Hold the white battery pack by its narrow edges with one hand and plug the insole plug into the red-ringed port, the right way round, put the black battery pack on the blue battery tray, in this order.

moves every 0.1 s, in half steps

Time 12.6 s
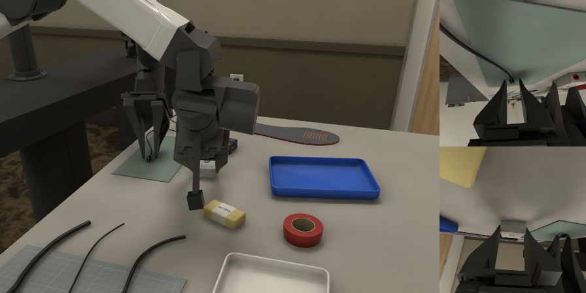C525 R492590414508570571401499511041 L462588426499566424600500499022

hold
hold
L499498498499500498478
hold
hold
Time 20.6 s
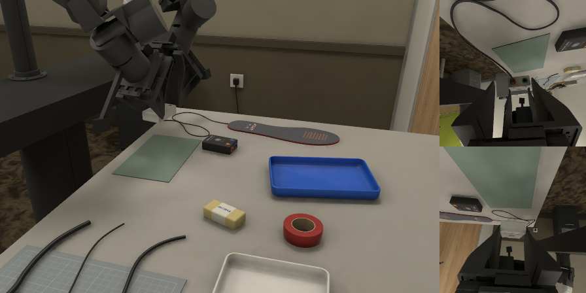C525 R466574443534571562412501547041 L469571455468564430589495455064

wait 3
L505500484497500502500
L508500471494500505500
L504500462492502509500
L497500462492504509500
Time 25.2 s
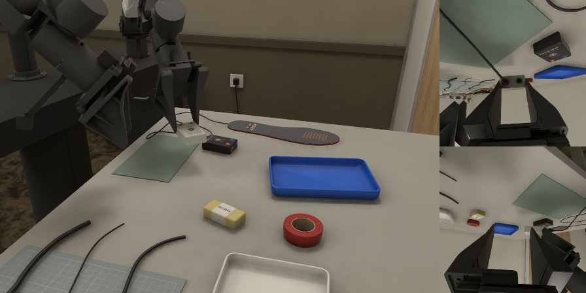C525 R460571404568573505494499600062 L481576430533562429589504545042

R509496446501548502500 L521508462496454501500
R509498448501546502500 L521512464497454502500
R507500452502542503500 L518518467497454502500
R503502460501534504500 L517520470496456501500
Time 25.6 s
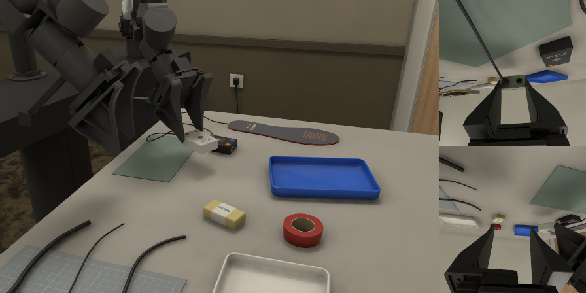C525 R461570396566574488519499598062 L484579425549562439574506567042

R503502470500524503500 L515522474496458501500
R503502480501514502500 L515524476496462501500
R502500486501508502500 L512526479497468500500
R503500490 L511530482497478500500
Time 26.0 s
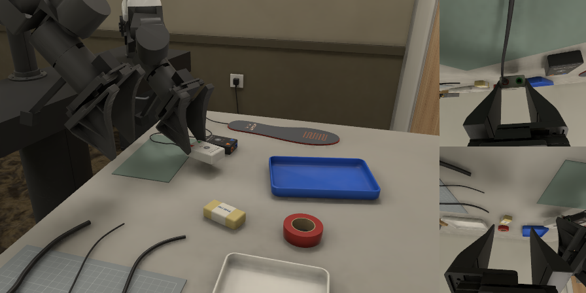C525 R461570393565574483526499596062 L486584422560562450559507581042

L508534481494488499500
L505534484493494498500
L504526485495496496500
L505512486
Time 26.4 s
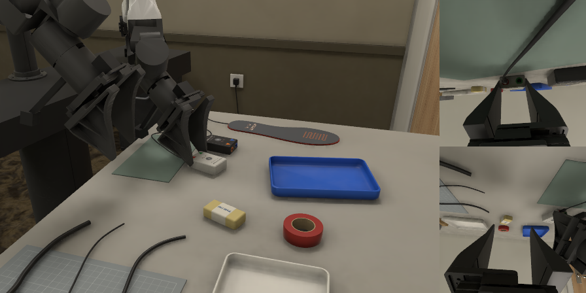C525 R461570393565574483526499596062 L487589421562561451556508582042

hold
hold
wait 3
L499514496500500500514
hold
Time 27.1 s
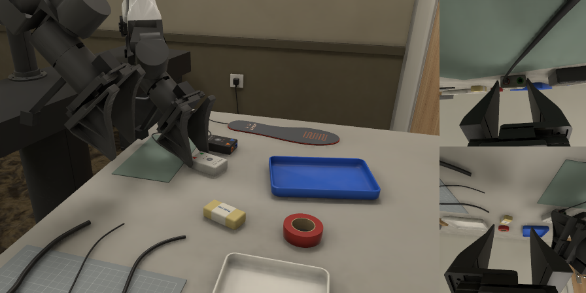C525 R461570393565574483526499596062 L487589421563561451556508583055

hold
L499508496
L498502497
L491480502
R504500499 L487452512500500500500
R511502514 L486418528501500502500
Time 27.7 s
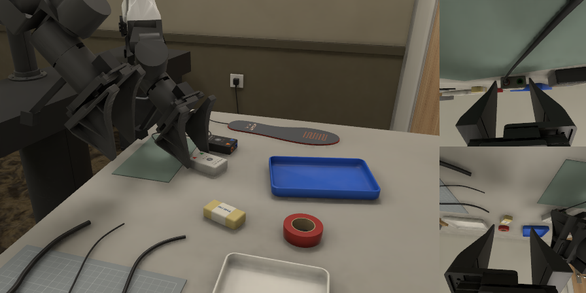C525 R462570393565574483526499596062 L487588421562562452556508582056

R521506534 L493396548501502502500
R532510566500506503500 L507404570502502506500
R543510590500508503500 L521430594506504511500
R550508600498510501500 L541460617510502513500
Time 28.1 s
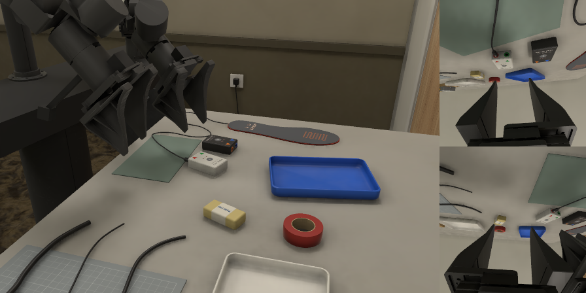C525 R466572402564575481529499596062 L487572431560564452557509582056

R554508602498510501500 L549476631514502515500
R556510603498510501500 L544478635514502515500
R557510605498510501500 L540476633514504515500
R554510607497510500500 L535474629512504513500
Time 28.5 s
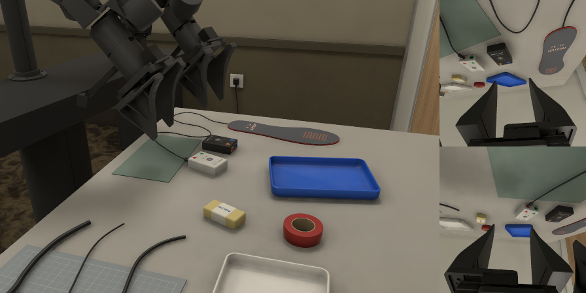C525 R476573420563575477535499594062 L496568453554572456557507582056

R554510607497510500500 L532474626511504514500
R555522606497510500500 L533474623511502514500
R559532601498510501500 L536472621511502514500
R556544581499508498500 L537470605510502513500
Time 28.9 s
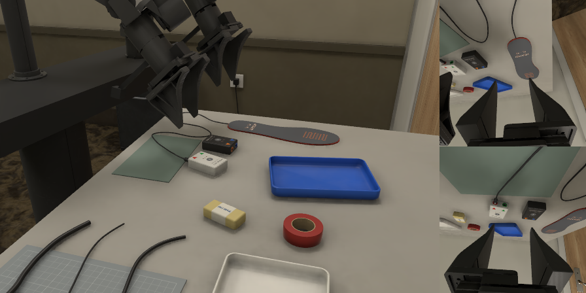C525 R486575437562574473541500591062 L503563473548578460557506582056

R551546554500506497500 L533470588
R535544526 L524478565505502506500
R523536510 L518480544502502503500
R512522506500500500500
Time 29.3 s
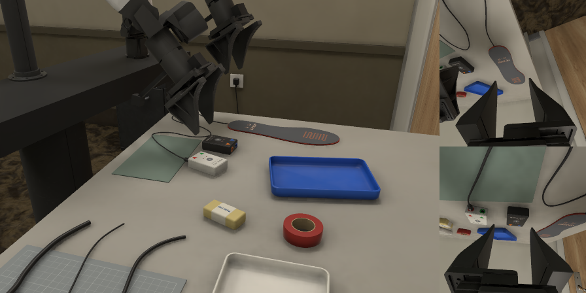C525 R492582443562573472543499590062 L507561486543582464558506581056

L508484507
R509504506
hold
R511506502
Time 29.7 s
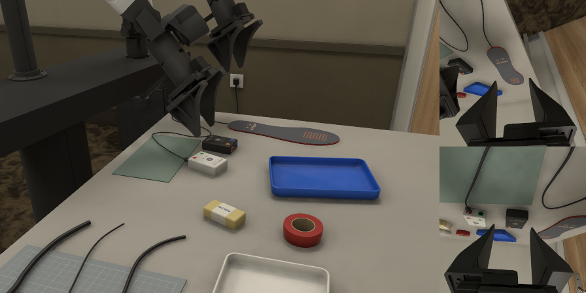C525 R492582444562574472543499590062 L508561487543583464558505581056

R515512504
R520520507500500497500
R525526504502500496500
R526532498503500498500
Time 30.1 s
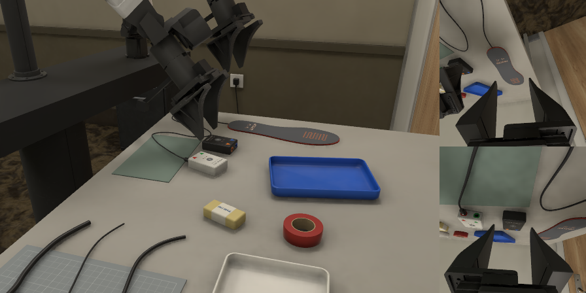C525 R494585444562573472543499590062 L508561487543583464558505581056

R518534494
R510532493501500502500
R505526494
R504520495
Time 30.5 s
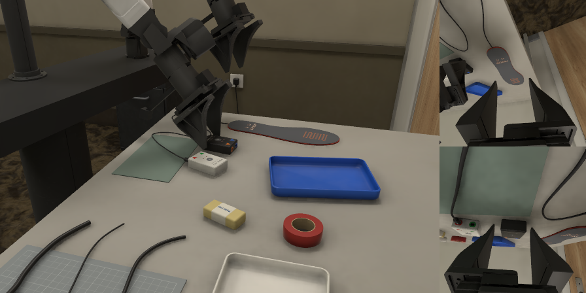C525 R496590443561574472543498590062 L508561487543583464558505581056

R502514496
R500512497
hold
R495514494500500503460
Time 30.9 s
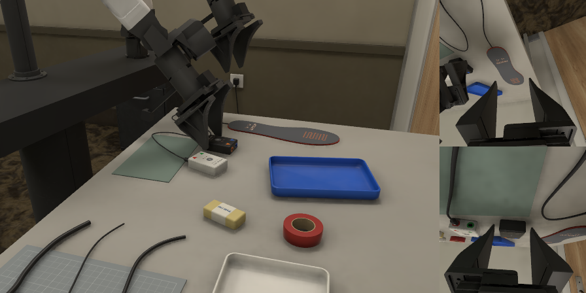C525 R496590444563573472543497590062 L508561487543583464558505581056

R496514495500500503460
R496516495500500503460
R496514495500500503460
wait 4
R509478498502500499500
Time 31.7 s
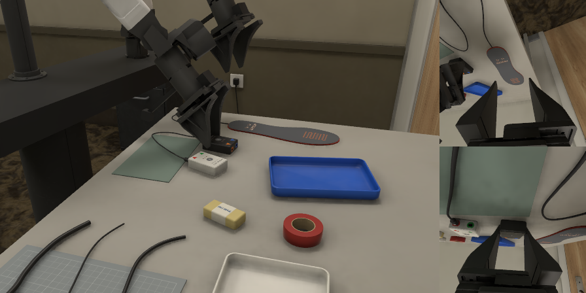C525 R496590444563573472543497590041 L508561487543583464558505581056

R522442499502498496500
R537408482501492494500
R557388462501486492500
R583404437502482489500
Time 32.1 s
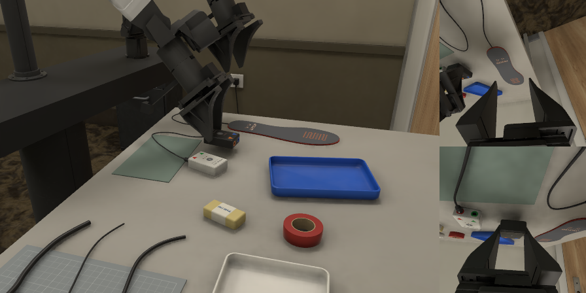C525 R498583441561575474539499592041 L508561487543583464558505581056

R601436418502480489500
R603462404502478493500
R598486398500478497500
R592508396498476501500
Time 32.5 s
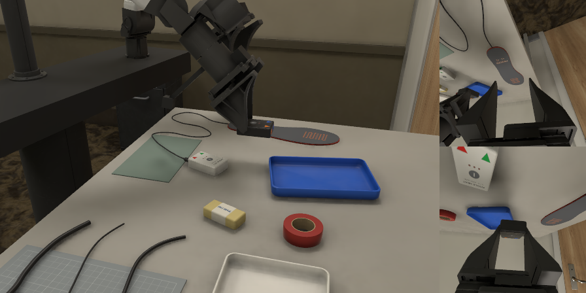C525 R515574426568571484527496596041 L508561487543583464558505581056

R587524399498478504500
R578530411498480504500
R567530427498484501500
R550524450499490498500
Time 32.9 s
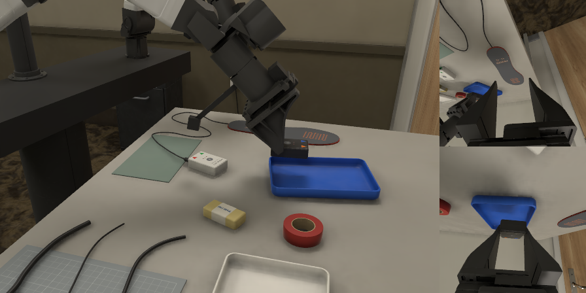C525 R528579412568573491515498599041 L508561487543583464558505581056

R534518472501496494500
R519510486
hold
R516496495498498494500
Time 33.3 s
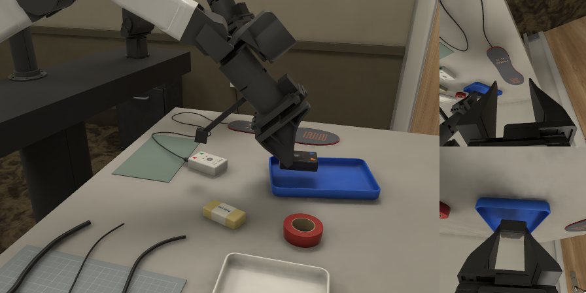C525 R531582409568573492514498599041 L508561487543583464558505581056

hold
hold
R512510499
R510526503500498497500
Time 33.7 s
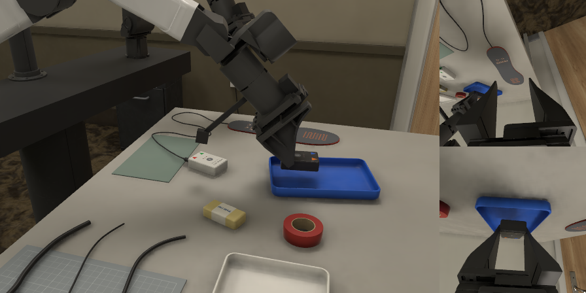C525 R531582409568573492513498599041 L508561487543583464558506581056

R509538498500498497500
R508542497
R506538501
R504532502500498497500
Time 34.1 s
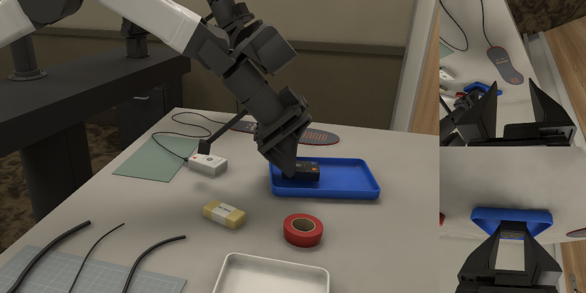C525 R532588409569572493513498599041 L508561487543583464558506581056

R503528500
R503522498
R500520500
hold
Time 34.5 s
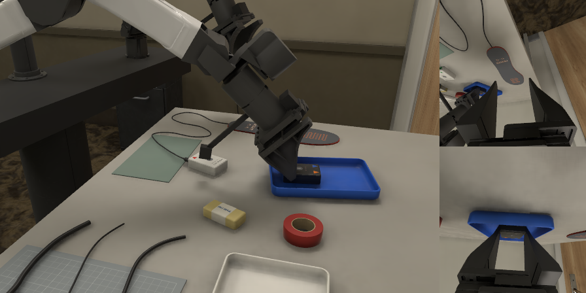C525 R533589409570571493513497599041 L508561487543583464558506581056

hold
R500500500500500500500
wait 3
R499500498500500500515
hold
hold
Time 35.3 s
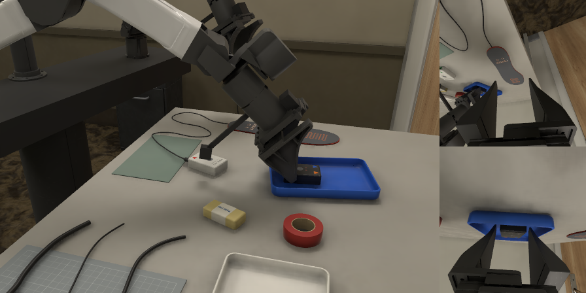C525 R533588409570571493513497599056 L508561487543583464558506581056

R500502500
R497496500
R490482500501498502500
R482462503
R478430507
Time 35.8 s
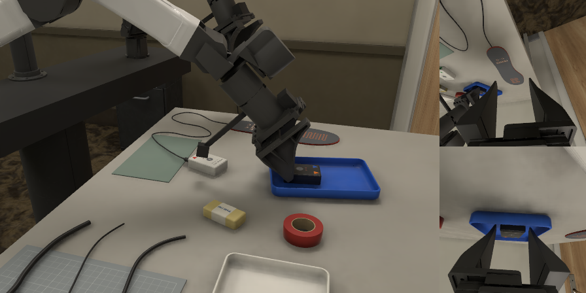C525 R531587410569572494512497599056 L508561487543583464558506581056

R474404502
R466394501500500497500
R456400501499502496500
R451416502499500496500
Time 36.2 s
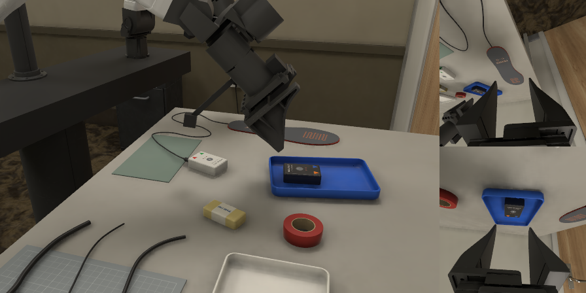C525 R525572409570571493513497599056 L508561487543583464558506581056

R453436498499502496500
R466456501
R477470502500500497500
hold
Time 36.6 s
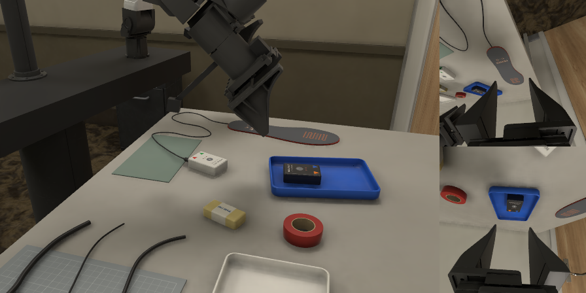C525 R519566409570571493513497599056 L508561487543583464558506581056

hold
hold
hold
hold
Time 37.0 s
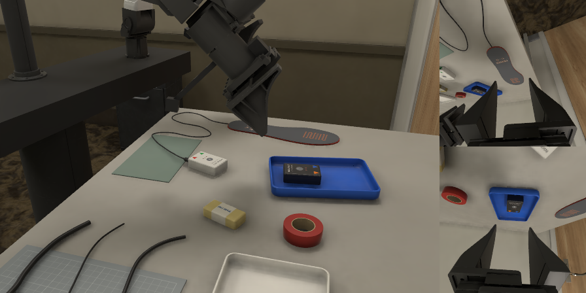C525 R519566409570572493513497599056 L508561487543583464558506581056

hold
hold
hold
hold
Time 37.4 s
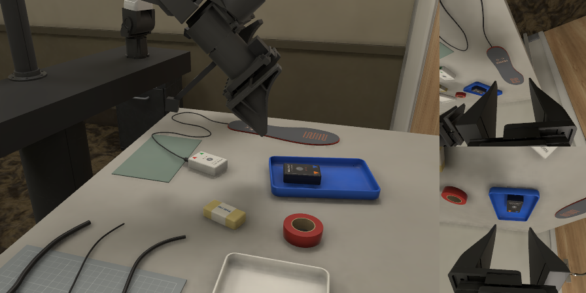C525 R519566409570572493513497599056 L508561487543583464558506581056

done
